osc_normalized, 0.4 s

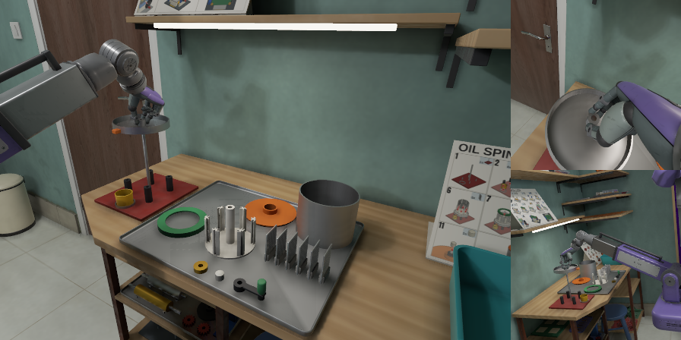R 723 61 256, -3 37 -93, 100 9 1, 16, tips 14 31 122, 23 61 122, 6 62 123, -8 28 64, -17 31 57. Base. Camera 193 -738 484, 75 53 -39, 59 -81 3

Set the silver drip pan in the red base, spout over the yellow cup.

[0.000, 0.004, -0.052, -0.009, -0.011, 0.027, 0.98, 0.000, 0.000, 0.000, 0.000, 0.000, 0.000, 0.000, 0.000, 0.000, 0.000, 0.000, 0.000, 0.000, 0.000, 0.000, 0.000, 0.000, 0.000]
